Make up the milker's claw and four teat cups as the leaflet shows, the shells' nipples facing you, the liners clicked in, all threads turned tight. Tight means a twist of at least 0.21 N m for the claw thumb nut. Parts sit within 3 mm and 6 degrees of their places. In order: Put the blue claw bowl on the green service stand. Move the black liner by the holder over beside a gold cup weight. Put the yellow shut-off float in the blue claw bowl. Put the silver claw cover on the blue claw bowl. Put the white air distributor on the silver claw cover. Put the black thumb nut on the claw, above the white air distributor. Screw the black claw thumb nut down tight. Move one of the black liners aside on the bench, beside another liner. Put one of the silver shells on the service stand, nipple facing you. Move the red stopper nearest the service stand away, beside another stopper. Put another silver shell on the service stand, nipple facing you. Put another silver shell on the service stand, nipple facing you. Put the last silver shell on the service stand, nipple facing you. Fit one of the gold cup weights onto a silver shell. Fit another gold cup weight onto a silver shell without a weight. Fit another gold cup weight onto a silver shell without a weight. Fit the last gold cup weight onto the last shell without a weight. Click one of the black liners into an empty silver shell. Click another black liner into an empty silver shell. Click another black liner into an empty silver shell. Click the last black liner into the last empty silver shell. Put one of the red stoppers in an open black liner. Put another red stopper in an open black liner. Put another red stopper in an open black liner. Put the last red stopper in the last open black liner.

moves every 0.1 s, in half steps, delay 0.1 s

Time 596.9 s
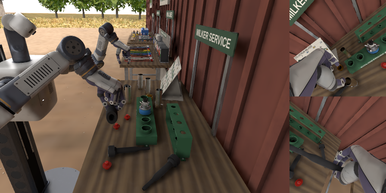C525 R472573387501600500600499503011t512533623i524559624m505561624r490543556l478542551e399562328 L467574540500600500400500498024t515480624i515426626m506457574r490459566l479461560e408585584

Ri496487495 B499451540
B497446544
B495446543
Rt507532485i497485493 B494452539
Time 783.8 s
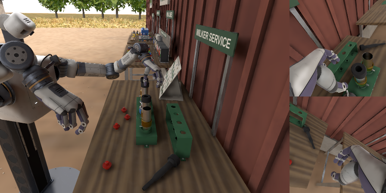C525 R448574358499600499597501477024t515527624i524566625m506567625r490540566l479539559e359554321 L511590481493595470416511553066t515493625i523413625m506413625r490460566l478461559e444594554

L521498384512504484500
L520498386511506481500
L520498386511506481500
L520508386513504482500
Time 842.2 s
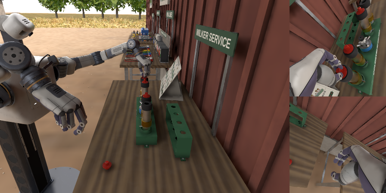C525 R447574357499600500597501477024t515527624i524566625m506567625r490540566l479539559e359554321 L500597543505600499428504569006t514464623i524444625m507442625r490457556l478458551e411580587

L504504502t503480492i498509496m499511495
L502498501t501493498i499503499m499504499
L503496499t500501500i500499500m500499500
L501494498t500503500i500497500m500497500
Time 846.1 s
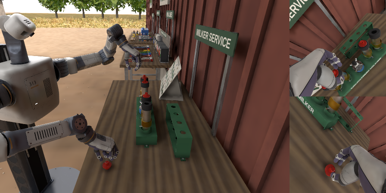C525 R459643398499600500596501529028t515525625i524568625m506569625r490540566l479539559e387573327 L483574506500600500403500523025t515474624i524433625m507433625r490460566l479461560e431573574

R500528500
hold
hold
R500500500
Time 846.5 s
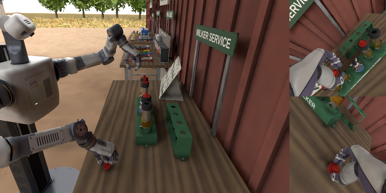C525 R459649399500600500596500529028t515525625i524568625m506569625r490540566l479539559e388577327 L483574506500600500403500523025t515474624i524434625m507433625r490460566l479461560e431573574

Rt500506500i500496500m500496500
hold
Rt500506500i500496500m500496500
Rt500505500i500496500m500496500
Rt500505500i500496500m500496500
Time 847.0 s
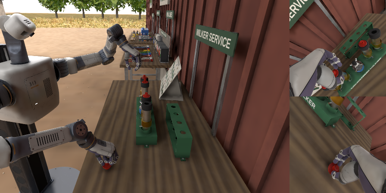C525 R459649399500600500596500529019t515531625i524565625m506565625r490540566l479539559e388577327 L483574506500600500403500523025t515474624i524433625m507433625r490460566l479461560e431573574

Rt500505500i500496500m500496500
Rt500505500i500496500m500496500
Rt500500499i500496500m500495500
Rt500503499i499499500m500499500
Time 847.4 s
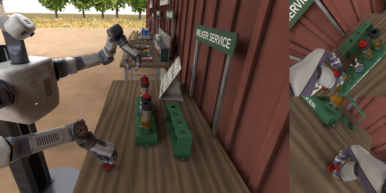C525 R459649399500600500596500529010t515535625i524560625m506561625r490540566l479539559e388577327 L483574506500600500403500523025t515474624i524433625m507433625r490460566l479461560e431573574

Rt501509497i499498499m500498498r500500499l500500499
Rt502516495i499496498m500497497r500500497l500500497
Rt502516495i499494498m500494497l501500497
Rt501513496r500500497
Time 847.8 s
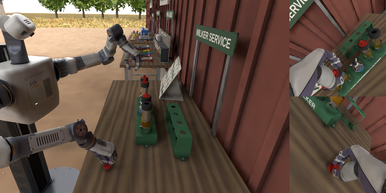C525 R459649399500600500596500529008t515537624i524560625m506561625r490540565l479539558e388577327 L483574506500600500403500523025t515474624i524433625m507433625r490460566l479461560e431573574

Rr500500497l501501498
Rl500500498
Rr499500497l500500498
Rr499500497l500500498
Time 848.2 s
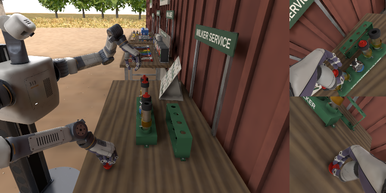C525 R459649399500600500596500529008t515537624i524560625m507560625r491540561l479539555e388577327 L483574506500600500403500523025t515474624i524433625m507433625r490460566l479461560e431573574

R500498500
R500490500r500501497l500501498
R500474500
R500450500
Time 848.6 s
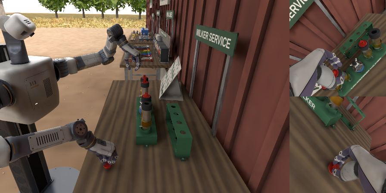C525 R459647398500600500596500529008t515537624i524560625m507560625r490541558l479540552e387576327 L483574506500600500403500523025t515474624i524433625m507433625r490460566l479461560e431573574

R505428504r500501499l500501499e497458501
R518414519
R530410536
R541410545r500502499
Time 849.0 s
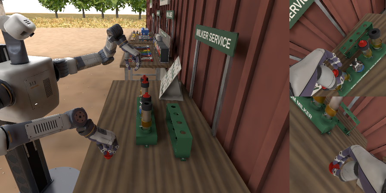C525 R461633401500600500596500529007t515538624i524560625m507560625r490542556l478541551e388569328 L483574506500600500403500523025t515474624i524433625m507433625r490460566l479461560e431573574

R545414550
R550418554
R552424559e556454555
R556432564e556458559
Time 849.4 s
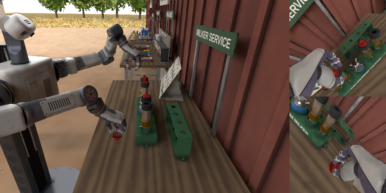C525 R470615411500600500596500529007t515538624i524560625m507560625r490543556l478541551e397561335 L483574506500600500403500523025t515474624i524433625m507433625r490460566l479461560e431573574

R559436567e557464566
R561442568e556470570
R563444569
R562444571
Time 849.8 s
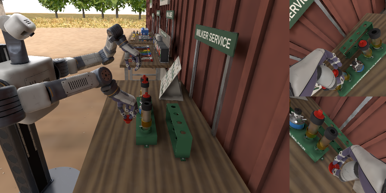C525 R482603425499600500596501529007t515538624i524560625m507560625r490543556l478541551e408553348 L483574506500600500403500523025t515474624i524433625m507433625r490460566l479461560e431573574

R562444571
R562444571
R563446569
R558462565
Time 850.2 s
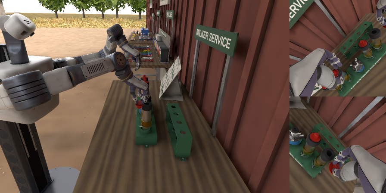C525 R495591439499600500596501529007t515538624i524560625m507560625r490543556l478541551e418549365 L483574506500600500403500523025t515474624i524433625m507433625r490460566l479461560e431573574

R548482553
R529504533
R512518512
R503516499
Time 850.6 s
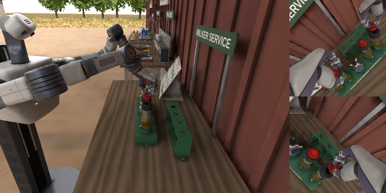C525 R503589449499600500596501529007t515538624i524560625m507560625r490543556l478541551e424548380 L483574506500600500403500523025t515474624i524433625m507433625r490460566l479461560e431573574

R501506498
Rt500511496i498493497
hold
hold
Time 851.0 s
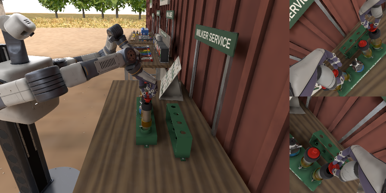C525 R503590449500600500596500529007t515537624i524560625m507560625r490543556l478541551e424549380 L483574506500600500403500523025t515474624i524433625m507433625r490460566l479461560e431573574

R496504498503500499500
R495506497504500495500
R495508497505500494500
R495510497504500495500
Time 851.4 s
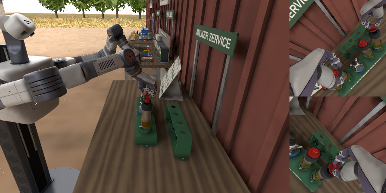C525 R503591449502600502596498529007t515537624i524559625m507560625r490543556l478541551e424550378 L483574506500600500403500523025t515474624i524433625m507433625r490460566l479461560e431573574

R496510498
R498512499
R500512500
R500510500
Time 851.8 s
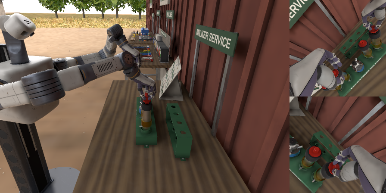C525 R502593448503600503596496529007t515537624i524559625m507560625r490543556l478541551e424550376 L483574506500600500403500523025t515474624i524433625m507433625r490460566l479461560e431573574

hold
hold
R504502502497500505500
R505500503496500514500
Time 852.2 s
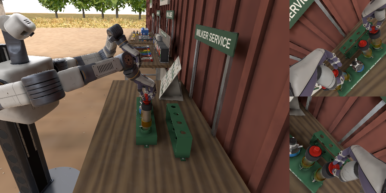C525 R502594448503600503596496529007t515537624i524559625m506560625r490543556l478541551e424551376 L483574506500600500403500523025t515474624i524433625m507433625r490460566l479461560e431573574

R507498503494500517500
R507498503495500515500
R505500503498500510500
R502502501499500502500
